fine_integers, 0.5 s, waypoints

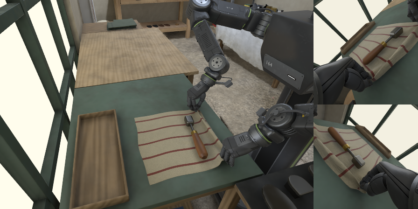R 440 -42 22, -1 7 -100, 99 14 0, 0, tips 13 35 103, 18 41 105, 7 45 105, -11 39 102, -24 40 92. L 441 212 28, -1 -7 -100, -98 21 -1, 0, tips 14 -30 105, 18 -41 105, 3 -40 104, -10 -38 103, -23 -40 92. Base. Camera 751 518 527, -19 -77 -61, -97 25 0
44024,-4155,2210,-20215,-23380,-735,0,1297,3515,10307,1828,4057,10502,715,4532,10479,-1062,3870,10225,-2355,3979,9212,44054,21207,2761,19465,-23973,762,0,1356,-3046,10466,1841,-4142,10532,324,-3971,10380,-1049,-3774,10252,-2297,-3975,9198,0,0,0

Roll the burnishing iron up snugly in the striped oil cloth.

48509,-4775,5210,-20839,-20850,766,0,1837,6958,8020,1501,1919,9333,427,3380,9873,-1062,3819,10226,-2342,4060,9209,51085,20458,6761,17397,-24194,-1010,0,1897,-7038,7827,1404,-1696,9081,433,-3215,9872,-1047,-3849,10248,-2286,-3974,9198,34,-21,0
